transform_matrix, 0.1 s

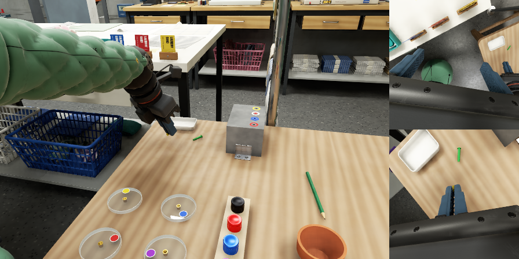R 757 -443 60, 43 10 -90, 22 -98 0, 4. L 865 -96 355, 0 0 -100, 0 -100 0, 110. Camera 444 -994 407, 51 71 -49, 81 -59 -3
right matrix: 0.874 0.220 0.433 0.757 0.196 -0.975 0.100 -0.443 0.445 -0.002 -0.896 0.060; gripper: 0.004
left matrix: 1.000 0.001 -0.002 0.865 0.001 -1.000 0.002 -0.096 -0.002 -0.002 -1.000 0.355; gripper: 0.110

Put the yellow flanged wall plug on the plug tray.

right matrix: 0.872 0.221 0.436 0.790 0.197 -0.975 0.100 -0.410 0.448 -0.001 -0.894 0.063; gripper: 0.000
left matrix: 1.000 0.001 -0.001 0.865 0.001 -1.000 0.002 -0.096 -0.001 -0.002 -1.000 0.355
